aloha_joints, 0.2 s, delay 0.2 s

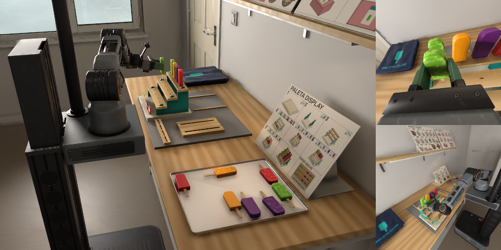R joints -78 65 61 95 -71 124, 364 582 224, 97 1 -26, 1 -100 0, 39. Torso joints 579. Base. Camera 67 -1210 775, 21 87 -45, 97 -25 -1
[-1.363, 1.142, 1.056, 1.662, -1.246, 2.160, 0.42, 0.579, 0.000, 0.000, 0.000]

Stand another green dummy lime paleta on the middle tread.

[-1.363, 1.163, 1.044, 1.658, -1.245, 2.168, 0.02, 0.579, 0.000, 0.000, 0.000]
